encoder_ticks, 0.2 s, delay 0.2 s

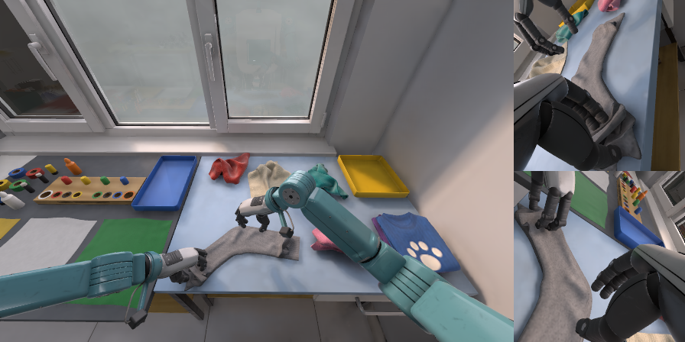R joints 47 14 -47 97 48 -75 -18, 479 13 793, 0 0 -100, 34 94 0, 40, tips 15 19 124, 21 74 125, 4 75 126. L joints 52 66 -87 126 26 -32 33, 370 181 728, 5 -5 -100, -66 75 -7, 32, tips 15 -23 125, 21 -69 126, 4 -70 125. Torso joints 243. Base. Head 0 43. Camera 177 0 1303, 73 0 -68, 0 -100 0
2578,2202,1513,3146,2596,1193,1845,40,15,19,124,21,74,125,4,75,126,2641,2800,1057,3477,2340,1682,2425,32,15,-23,125,21,-69,126,4,-70,125,243,0,0,2048,2049,2536

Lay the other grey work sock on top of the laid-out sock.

2579,2202,1513,3145,2596,1193,1845,40,15,20,124,21,74,125,4,74,126,2655,2781,1054,3471,2359,1654,2416,17,15,-30,125,21,-60,126,4,-62,125,243,0,0,2048,2048,2536
